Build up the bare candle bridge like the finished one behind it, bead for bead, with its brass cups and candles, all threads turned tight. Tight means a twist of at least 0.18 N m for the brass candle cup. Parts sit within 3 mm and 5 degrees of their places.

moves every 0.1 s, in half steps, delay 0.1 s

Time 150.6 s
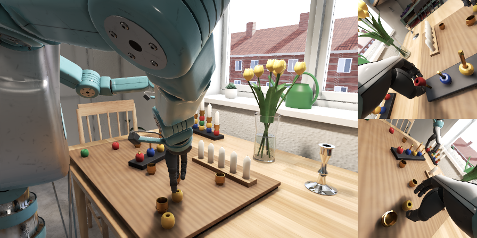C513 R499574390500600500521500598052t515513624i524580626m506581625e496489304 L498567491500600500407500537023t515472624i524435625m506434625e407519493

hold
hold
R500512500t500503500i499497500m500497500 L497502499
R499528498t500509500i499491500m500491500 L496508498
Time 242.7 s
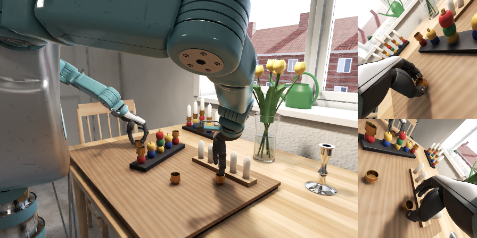C513 R531573412500600500504500600053t515513624i524580625m507581625e509490329 L455581493500600500412500453025t515473625i524433625m506433625e372507515

L498504501t501486496i499509498m500508497
Lt502473491i498514496m499513495
L500498500t503468488i498515495m499515494
L507482496501492502500t503471489i498514495e515490502
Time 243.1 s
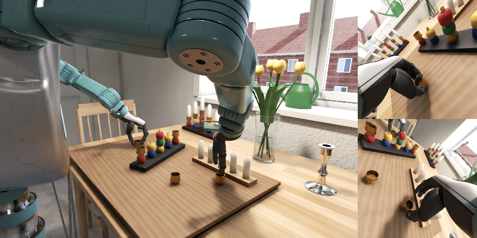C513 R531573412500600500504500600053t515513624i524580625m507581625e509490329 L455582493500600500412500453021t515471623i524436625m506434625e372508515

L518462491500484500500t503474491i498513496m500515494
L541448482500474500500t503480493i498511497m500511495
L559444473500464500500t502484496i498508498m500508497
L569448467500460500500t501489497i498506498m500506497
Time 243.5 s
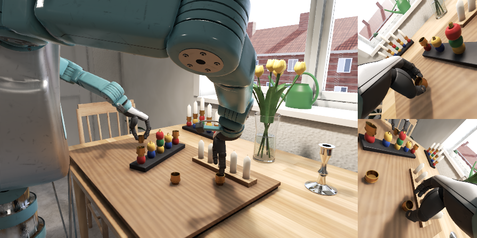C513 R531573412500600500504500600053t515513624i524580625m507581625e509490329 L459575491500600500417500444020t515470624i524436625m506435625e377507514

R502502499 L572452465500460500500t500493499i499504499m500504499e599500463
L572454465500460500500t500495499i499503499m500502499
R500500500 L572454465500460500500t500496499i499502499
L571458466500462500500t500496499
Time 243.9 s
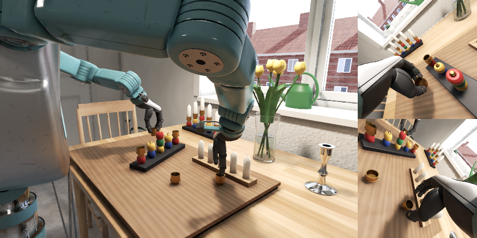C513 R531573411500600500504500600053t515513624i524580625m507581625e509490329 L475564483500600499440499420022t515472624i524435625m506435625e398507507

L569464467500464500500i500502500m500502500
L554482474502472499500t501492498i500504499m500503499
L536498482502482499500t501488497i499506499m500505498
L516504492t501489497
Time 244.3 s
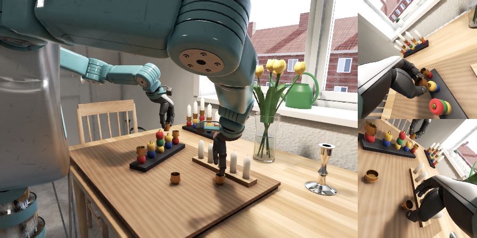C513 R531573411500600500504500600053t515513624i524580625m507581625e509490329 L488558477500600500460500408022t515472624i524435625m506435625e415507494

L503502498500498500500m500506498
hold
L500500500
Lt500491498m500505499
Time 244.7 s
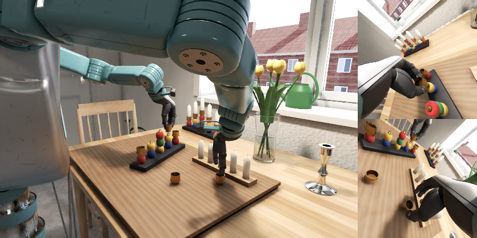C513 R531573412500600500504500600053t515513624i524580625m507581625e509490329 L489559476500600500462500407022t515472624i523435625m506435625e417507491

L500502500
L498504501t500492498m500504498
L498508501502500499500t500492498i500504499m500504498
L498512501t500494499m500503499e498500501
